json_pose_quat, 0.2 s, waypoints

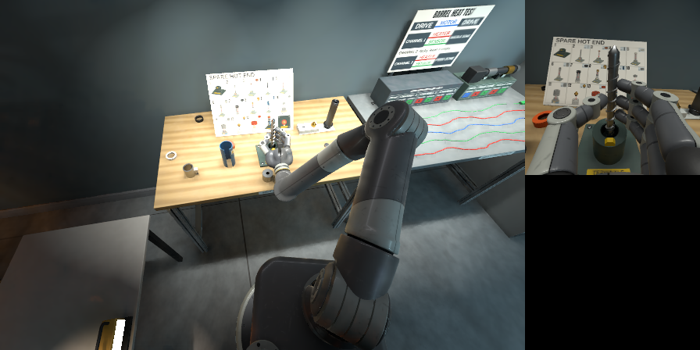R 696 162 938, 98 22 0, 22 -98 0, 13, tips 0 -20 176, 30 16 178, 0 16 177, -30 16 178. Base. Head 4 55. Camera 12 162 1606, 58 4 -82, 7 -100 0
{"arm": {"position": [0.696, 0.162, 0.938], "rotation": [0.077, -0.703, -0.078, -0.702], "gripper": 0.013, "thumb": [0.000, -0.020, 0.176], "index": [0.030, 0.016, 0.178], "middle": [0.000, 0.016, 0.177], "ring": [-0.030, 0.016, 0.178]}, "base": [0.000, 0.000, 0.000], "head": [0.073, 0.955]}

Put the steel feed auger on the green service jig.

{"arm": {"position": [0.696, 0.163, 0.933], "rotation": [0.077, -0.703, -0.078, -0.703], "gripper": 0.000, "thumb": [0.000, -0.001, 0.168], "index": [0.030, 0.006, 0.174], "middle": [0.000, 0.004, 0.173], "ring": [-0.030, 0.004, 0.173]}}
